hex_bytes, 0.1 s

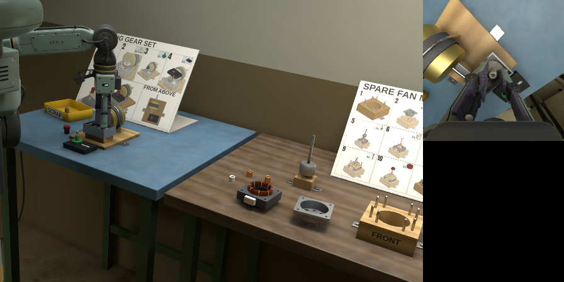R -273 480 1391, 0 100 1, 27 1 -96, 21. Base. Camera 554, 4 34 94, 99 -10 0

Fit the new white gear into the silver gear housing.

8007FA7E5800800800D25800800800
